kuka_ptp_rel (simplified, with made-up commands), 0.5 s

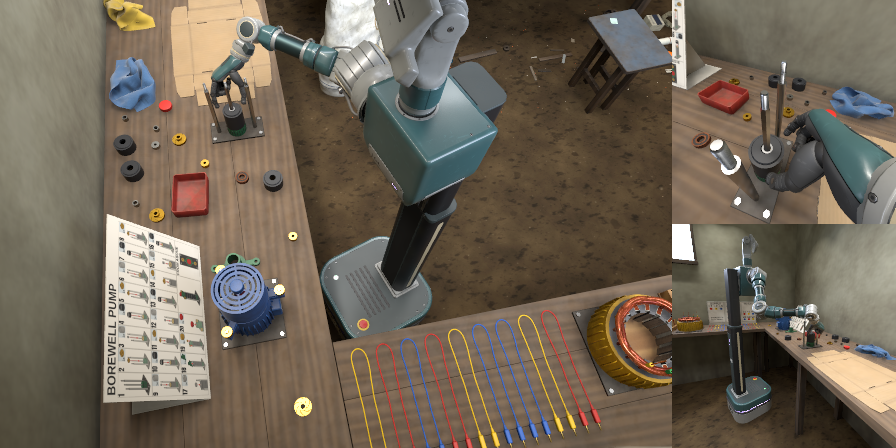R joints -26 36 59 77 85 -78 -30, 264 -576 910, 15 48 -86, 96 -29 0, 44, tips 15 7 124, 15 88 125, 6 44 74, -10 40 66, -22 39 59. Torso joints 813. Base. Camera 466 403 2036, -23 -37 -90, -87 48 3

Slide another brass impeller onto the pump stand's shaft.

PTP_REL {A1 0.91, A2 4.02, A3 1.32, A4 -7.42, A5 1.45, A6 -1.93, A7 -3.84}
GRIP(43.6)
